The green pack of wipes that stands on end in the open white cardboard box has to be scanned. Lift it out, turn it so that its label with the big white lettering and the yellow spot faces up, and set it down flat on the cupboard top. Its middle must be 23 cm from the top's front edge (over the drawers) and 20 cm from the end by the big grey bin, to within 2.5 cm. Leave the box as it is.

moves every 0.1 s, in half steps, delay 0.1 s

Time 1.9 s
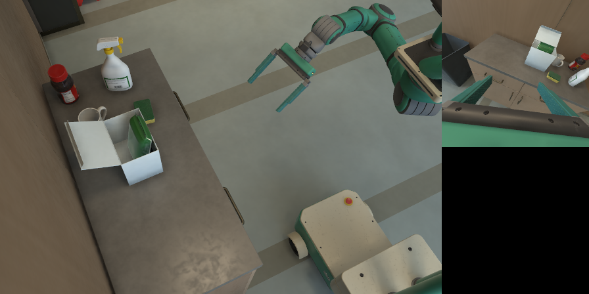C562 R544783446436560452435490575128e655784536

hold
R487498498501502498500
R468496493500502496500
R441494489502504492500
R418494486503508490500
R400492482504510488500
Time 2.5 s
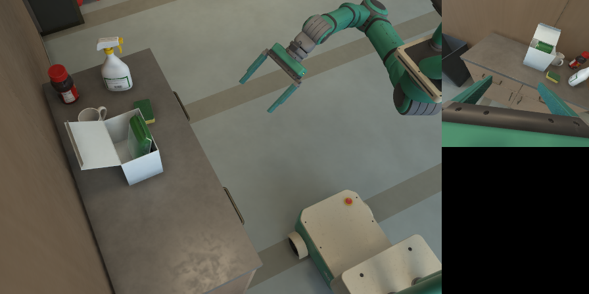C562 R531782444438564455437493577128e640776536

R392492480504510487500
R388492478504512488500
R387492480504512488500
R387494480504512488500
R386496477504512491500
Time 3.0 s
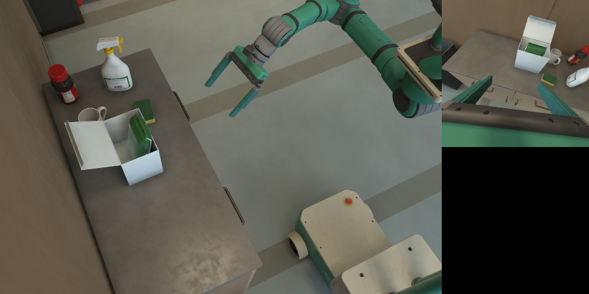C562 R501780438443573463444499583128e608760527

R386498477504510491500
R388502478504510491500
R388506478504510491500
R386510477504510493500e414482422
R393514476503510495500e423492422
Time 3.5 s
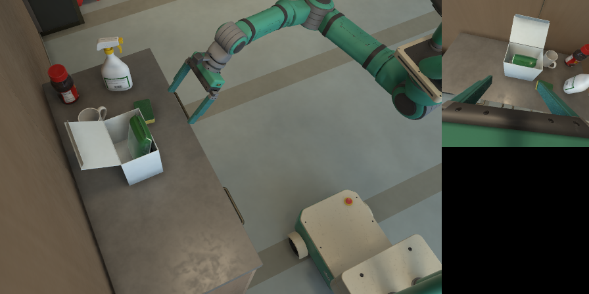C562 R470781431447580470452501588128e582751508

R403520479504508496500
R424520482504506497500
R448518488503504499500
R470512497
hold
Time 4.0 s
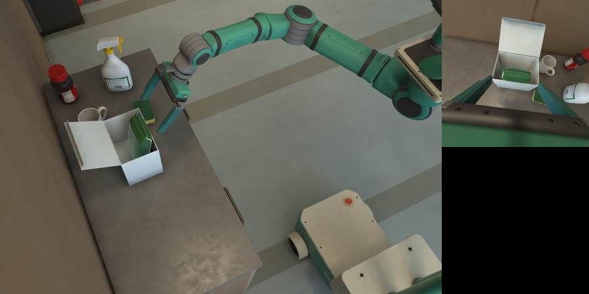C562 R451785427449582475456500590128e569750493

R499502502
hold
R499500502500502500500
R494508499
R486524493
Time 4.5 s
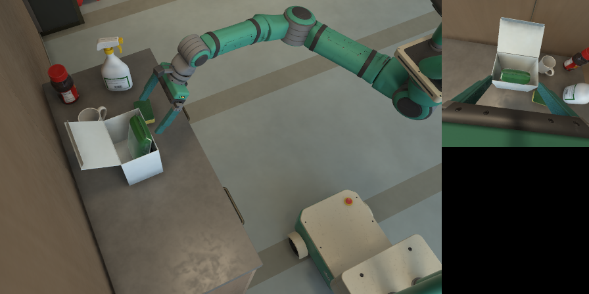C562 R451786427448582475457500590128e569750493

R477540488
R468552484
R464556482
R466556483
R473544487
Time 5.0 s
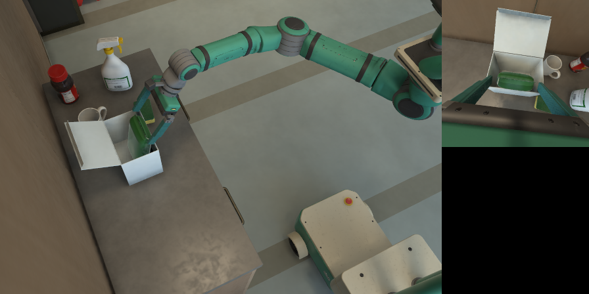C562 R442800423449582475456500590128e564757485

R480532490
R489518495
hold
hold
R499498502500500500477
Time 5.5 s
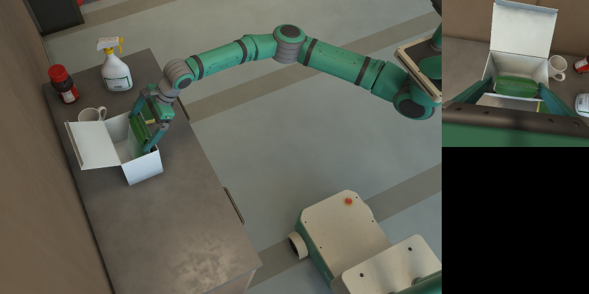C562 R440805421448582475457500590128e562759482

hold
R500500500
hold
R501494498
R501474498
R500446500
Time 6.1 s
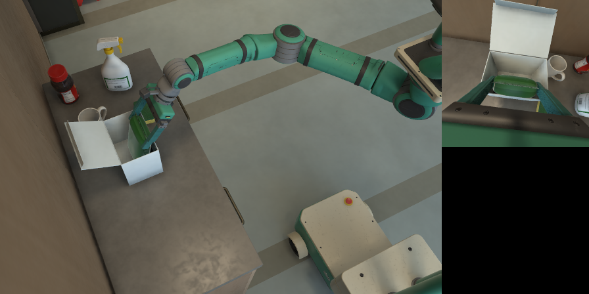C562 R440804421449582475457500590112e562758482

R499418502
R501398503
R502388501
R500388500
R499388497
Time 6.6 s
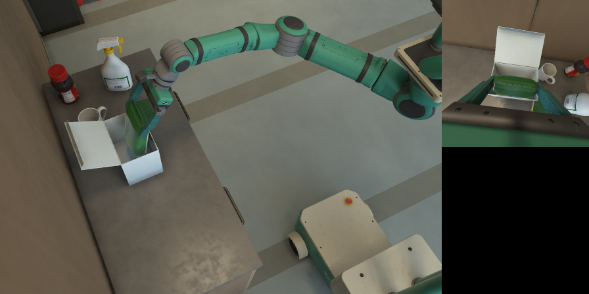C562 R440780422449582475457500590112e561743478

R500394496
R504412484
R507434472
R505464480
R503488495499500502500e498504499
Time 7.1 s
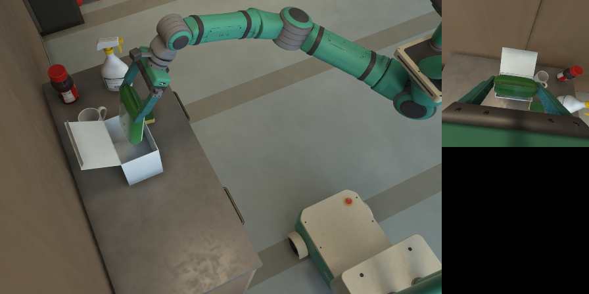C562 R441756417449582475456500590112e560731472

hold
R499498502
R504500497
R516498472501498498500
R529498445503492495500
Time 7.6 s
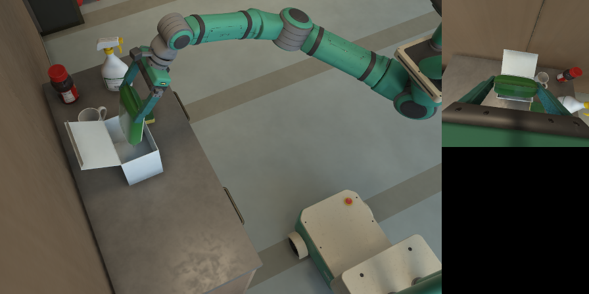C562 R441757416449582475456500590112e560732472

R539498421507484490500
R545498418510478485500
R549496419511472483500
R549498433512470484500
R549506442512470486500
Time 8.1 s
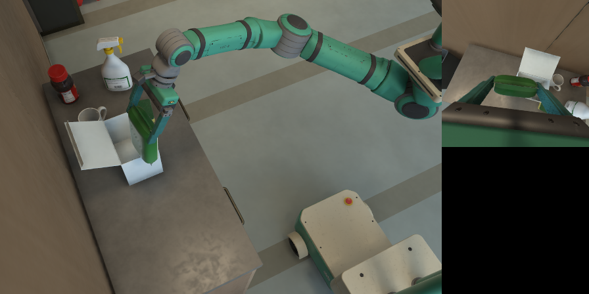C562 R453757396465590474440500580112e556727457

R551516447513468487500
R551530456512468488500
R552544459512468490500
R553558461508466493500
R553568457504466496500
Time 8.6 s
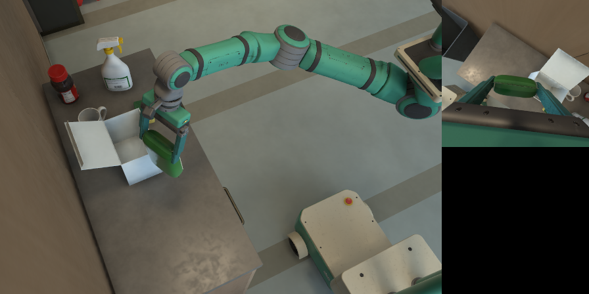C562 R467766382483596477418499558112e554730451

R550580462504472497500
R547584463501480498500
R541586467501490498500e495558515
R534584468501496498500
R522578469
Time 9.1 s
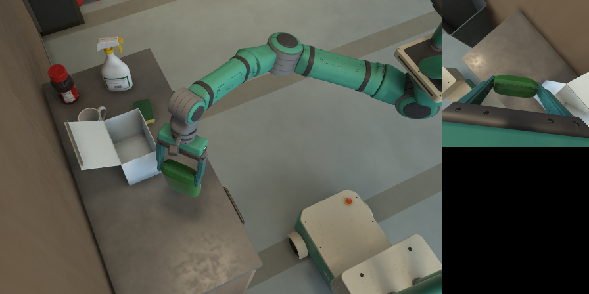C562 R479789371489597477409499541112e552745456

R512566470501500498500
R502552465
R490536457
R478524445
R472516435499500502500
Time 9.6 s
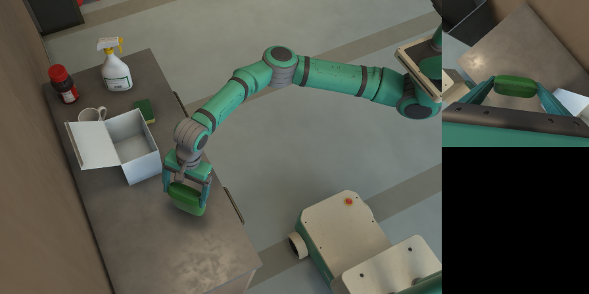C562 R480805361490597477409500540112e551752446

R470516429496500504500
R468524429491500505500
R469532431489500504500
R472538435488500505504
R474544440488502505500
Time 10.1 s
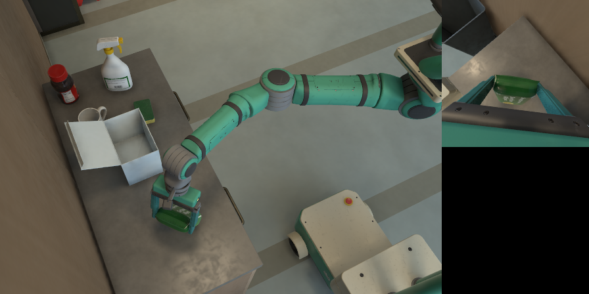C562 R471812342488595472408500540112e549756428

R474552445488502505500
R477560451488500505500
R482564460488500505500
R486566469491500505500
R489566477494502504500
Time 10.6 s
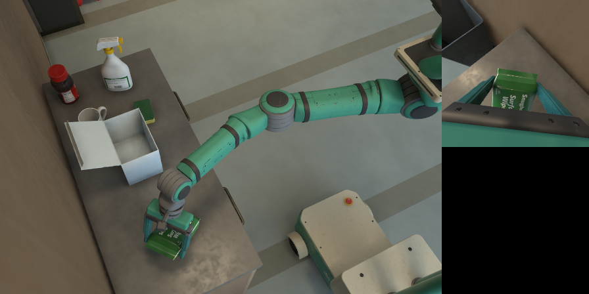C562 R465828328484591463408500540112e551766417

R491558487496502504500
R496548494496500503500
R498534499
R500524500
R500512500
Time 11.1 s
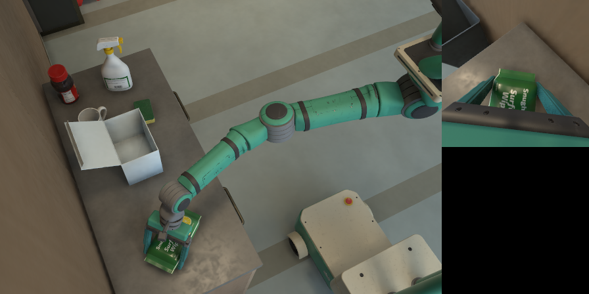C562 R464841325482590460409500540112e552773414

hold
R500506500
R499506502
R500498500500500500500
hold
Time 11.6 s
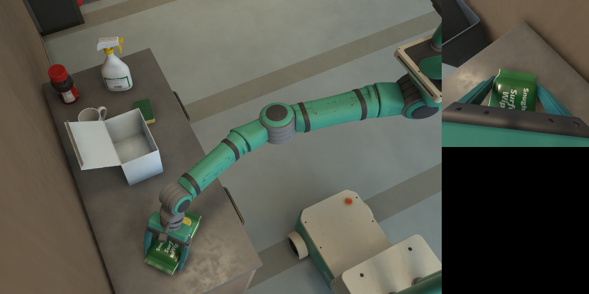C562 R464841325482590459408500540112e552773414

hold
hold
R501500498500500500516
hold
hold
hold
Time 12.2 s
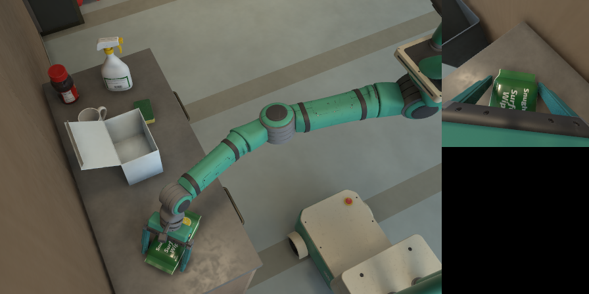C562 R464842325482590460409500540128e552773414

R501498503
R505488509
R507472517
R513450524
R522432527
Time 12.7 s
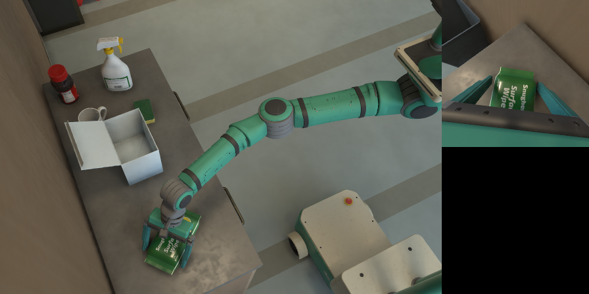C562 R465835328482590460409500541128e551770421

R531420533
R536414531
R540414531
R543416530
R543422526
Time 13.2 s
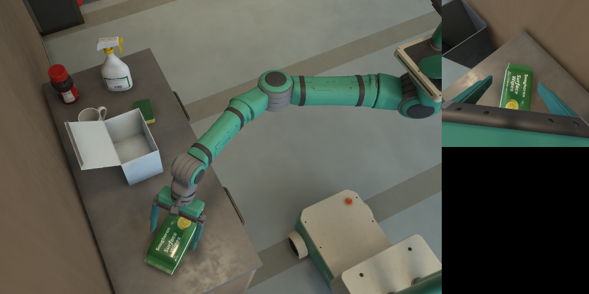C562 R476813336482590460409500540128e550760440

R539430524501500498500
R530446521
R522464515
R509482509
R503494504
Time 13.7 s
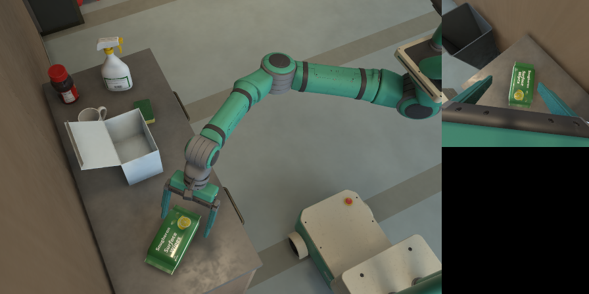C562 R483800341482590460409500541128e551753448

R500500500
R501500498
hold
hold
hold
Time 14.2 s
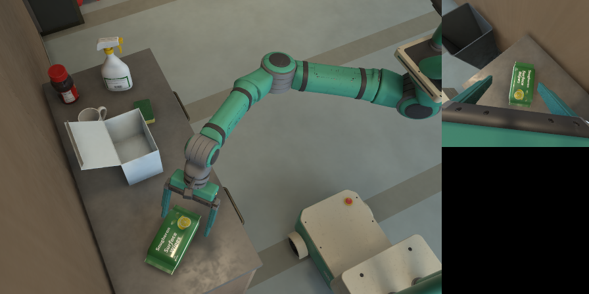C562 R483800341482590460409500541128e551753448

hold
hold
hold
hold
hold
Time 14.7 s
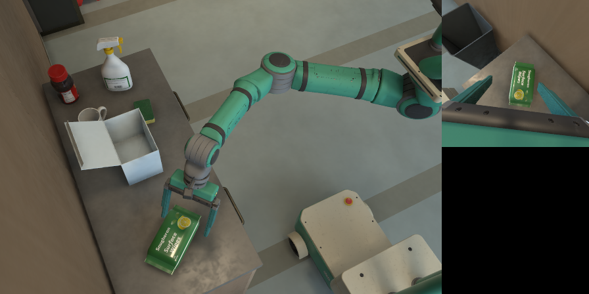C562 R483800341482590460409500540128e551753447

done
